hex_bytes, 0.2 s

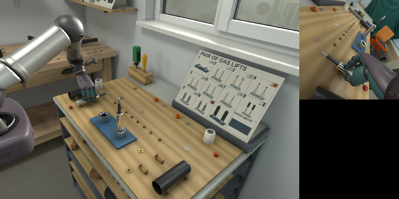R -294 587 957, 0 100 1, 65 1 -76, 21, tips 16 30 124, 22 67 125, 5 67 125, -12 67 122, -28 63 109. Base. Camera 629, 2 52 85, 100 -5 0

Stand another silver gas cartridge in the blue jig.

7EF83A70E7E68A5817EE1800800800800800800800800800800800800800800800800800800
